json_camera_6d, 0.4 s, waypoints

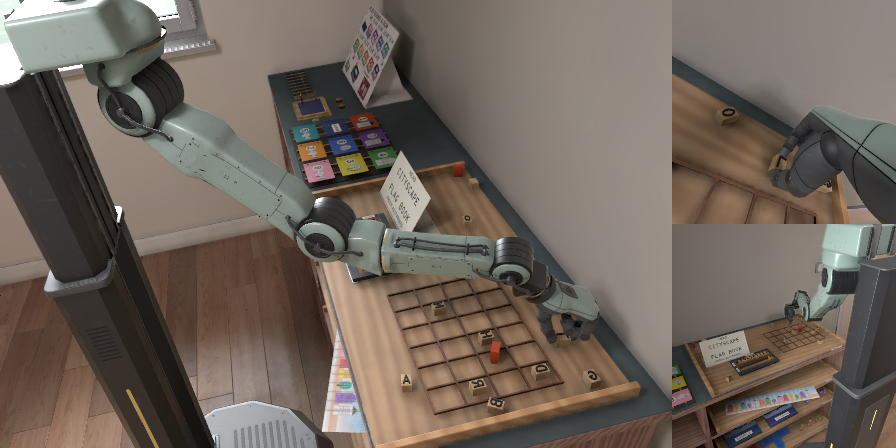R 460 224 1184, 11 80 58, 99 -12 -3, 11, tips 20 35 148, 21 77 150, 8 53 78, -13 49 70. Base. Camera 1802, -12 -80 -58
{"arm": {"position": [0.460, 0.224, 1.184], "rotation": [-0.047, -0.582, 0.812, 0.992, -0.121, -0.029], "gripper": 0.011, "thumb": [0.020, 0.035, 0.148], "index": [0.021, 0.077, 0.150], "middle": [0.008, 0.053, 0.078], "ring": [-0.013, 0.049, 0.070]}, "base": [0.000, 0.000, 0.000]}

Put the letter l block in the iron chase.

{"arm": {"position": [0.458, 0.218, 1.181], "rotation": [-0.038, -0.583, 0.812, 0.993, -0.116, -0.036], "gripper": 0.000, "thumb": [0.021, 0.046, 0.146], "index": [0.023, 0.066, 0.147], "middle": [0.008, 0.054, 0.076], "ring": [-0.014, 0.052, 0.068]}, "base": [0.000, 0.000, 0.000]}
